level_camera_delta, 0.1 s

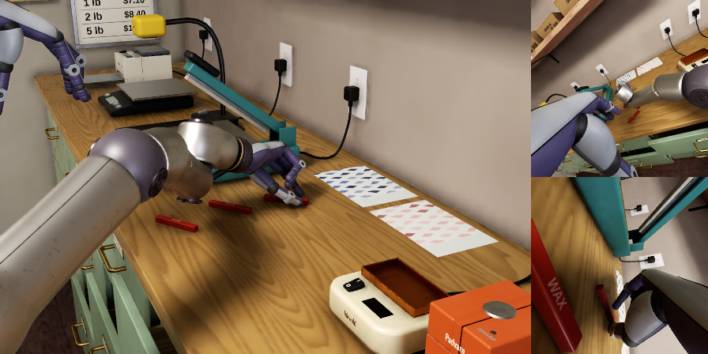R 60 471 1130, 71 70 -4, 28 -22 93, 5, tips 16 32 137, 24 70 138, 5 36 98, -11 31 88. L -321 217 876, 0 100 0, -73 0 -69, 106, tips 17 12 136, 28 -115 137, 5 -116 138, -18 -116 134. Camera 492, 0 36 93, 100 1 0

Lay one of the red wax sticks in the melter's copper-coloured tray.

R500503500499501501495t500505500i500497500m500500501r500500501
